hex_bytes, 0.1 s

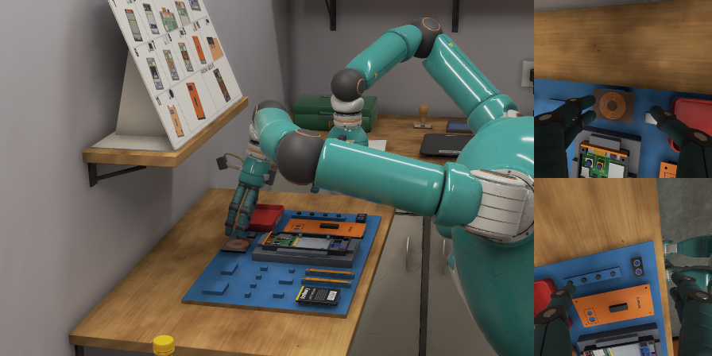R 162 621 1843, 0 100 0, 91 0 -40, 126, tips 0 -75 146, 12 74 147, -12 74 147. L -70 653 1723, -29 95 -14, 20 21 96, 74, tips 0 46 146, 12 -45 146, -12 -45 146. Base. Camera 1602, -1 30 95, 100 2 0

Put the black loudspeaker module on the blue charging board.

8008008008008008000008008008008008008008008008007FD8247E57C97DD9469598007D47C580082B7D58008267D5800800800
